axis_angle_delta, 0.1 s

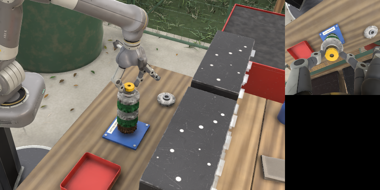R 552 -27 266, 0 0 -100, 78 62 0, 46, tips 0 -36 176, 30 122 159, 0 34 178, -30 118 163. Camera 562 -985 1012, 4 77 -64, 100 1 7

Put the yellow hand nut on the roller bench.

position: 0.0 -0.1 0.0; rotation: 0.00 -0.02 -1.00 24.0; gripper: 4.6; thumb: 0.0 0.0 0.0; index: 0.0 0.2 -0.2; middle: 0.0 0.0 0.0; ring: 0.0 0.8 -0.7
